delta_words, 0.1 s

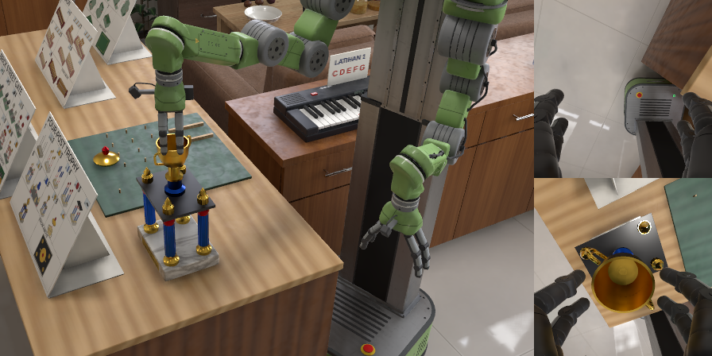R -189 846 1347, 0 100 0, -11 0 99, 82, tips 18 -49 146, 18 49 147, -18 49 147, -18 -49 147. L 346 1055 1196, 0 100 0, -78 0 63, 126, tips 18 74 147, 18 -74 147, -18 -74 147, -18 74 147. Base. Camera 1956, 2 58 82, 100 -4 0

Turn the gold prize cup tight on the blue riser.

R down 7 near 1 ccw 26 open 1t500500500i500501500m500501500r500499500 L right 0 B500500500
